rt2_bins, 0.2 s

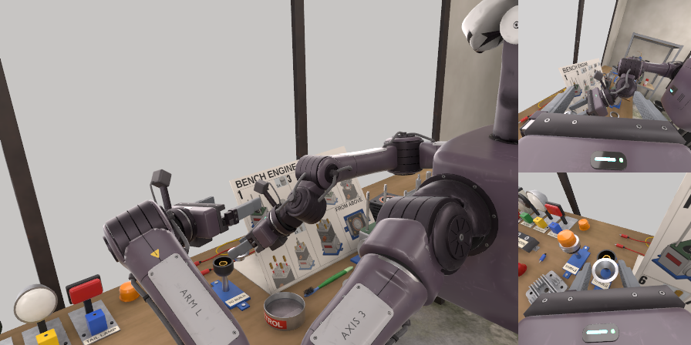R 522 235 141, 70 38 -61, 48 -88 0, 50. L 421 311 307, 26 -96 -7, -95 -27 17, 110. Base. Camera -197 699 618, 76 -56 -33, -61 -79 -6

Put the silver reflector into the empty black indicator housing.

0 141 134 127 128 128 128 149 128 128 128 128 128 128 0 128 128 128
